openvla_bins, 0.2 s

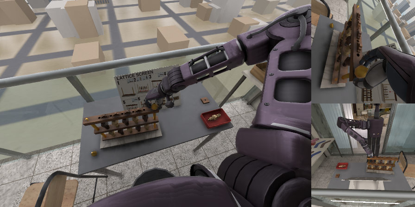R -6 14 535, 9 60 79, -94 -21 26, 36, tips 12 15 104, 20 63 105, 5 64 105, -8 34 55, -18 33 49. Base. Head -15 54. Camera 723, 0 -58 -81

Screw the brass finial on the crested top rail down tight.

128 127 128 128 104 95 115 128 128 128 128 128 128 128 128 128 128 128 128 128 127 129 128 128 128 128 128
